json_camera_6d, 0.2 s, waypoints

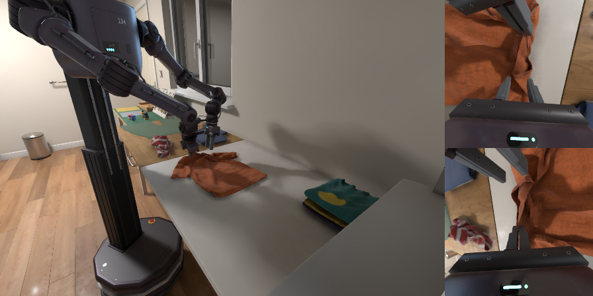R -164 30 1048, -7 59 80, 49 72 -49, 3. L -72 -8 1097, -11 96 27, -56 -28 78, 34. Base. Camera 1305, -1 -92 -39
{"right": {"position": [-0.164, 0.030, 1.048], "rotation": [0.869, -0.359, 0.342, 0.490, 0.721, -0.489], "gripper": 0.003}, "left": {"position": [-0.072, -0.008, 1.097], "rotation": [-0.822, 0.063, -0.566, -0.559, -0.280, 0.781], "gripper": 0.034}, "base": [0.000, 0.000, 0.000]}

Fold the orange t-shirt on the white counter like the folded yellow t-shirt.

{"right": {"position": [-0.166, 0.021, 1.050], "rotation": [0.856, -0.381, 0.349, 0.516, 0.653, -0.554], "gripper": 0.004}, "left": {"position": [-0.074, -0.022, 1.097], "rotation": [-0.822, 0.061, -0.566, -0.558, -0.281, 0.781], "gripper": 0.034}, "base": [0.000, 0.000, 0.000]}
